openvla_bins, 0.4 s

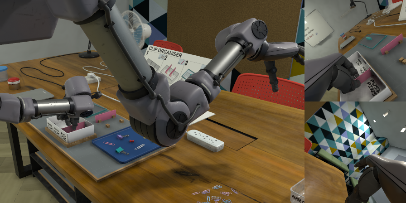R 387 -75 886, 56 74 37, 77 -63 10, 96, tips 15 -12 123, 26 105 124, 5 106 125, -16 106 122, -40 102 103. L -303 92 1209, -2 90 44, 62 36 -70, 0, tips 15 -38 124, 21 -54 124, 5 -53 124, -12 -43 56, -28 -40 50. Base. Camera 589, 0 -93 -37

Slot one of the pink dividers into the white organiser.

128 128 128 128 128 128 255 128 128 128 128 128 128 128 128 128 128 128 128 128 128 128 128 128 128 128 128 128 41 128 135 128 129 121 129 128 120 129 128 129 131 128 128 131 128 128 128
